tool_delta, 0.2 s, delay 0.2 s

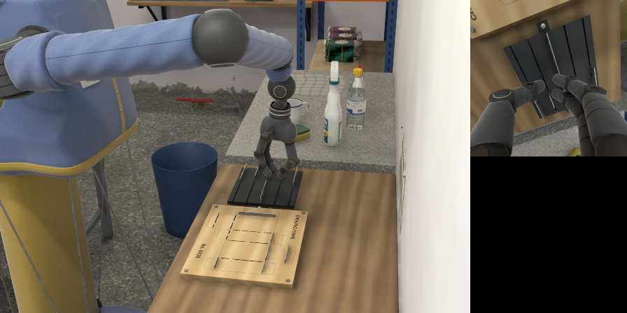R 88 865 1671, -6 100 5, -82 -8 57, 13, tips 0 -18 177, 15 17 178, -15 17 178. Base. Camera 936, -2 44 90, 100 4 0

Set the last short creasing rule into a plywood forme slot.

R442514512500502455501t500501500i500500500m500500500 B500500500
